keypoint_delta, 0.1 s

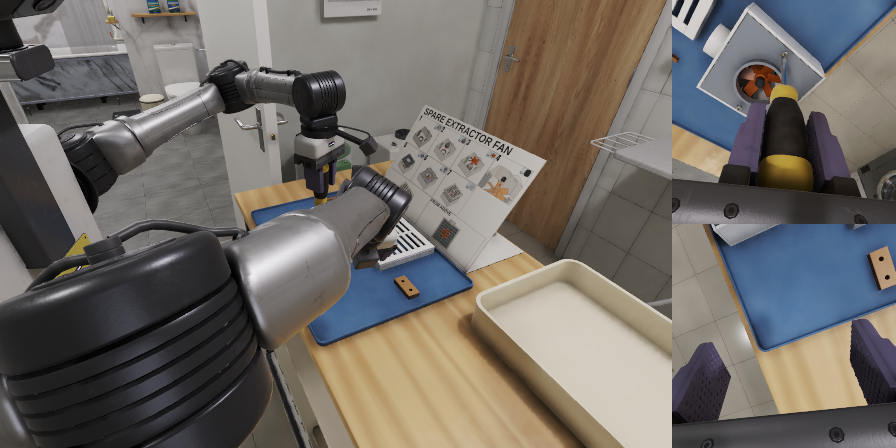R 29 395 480, -12 86 49, 97 0 23, 94. L -29 358 663, 0 100 0, -57 0 -82, 29. Base. Camera 598, 0 57 82, 100 -1 0

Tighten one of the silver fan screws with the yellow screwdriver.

R500500500 L500500502527500517474501478
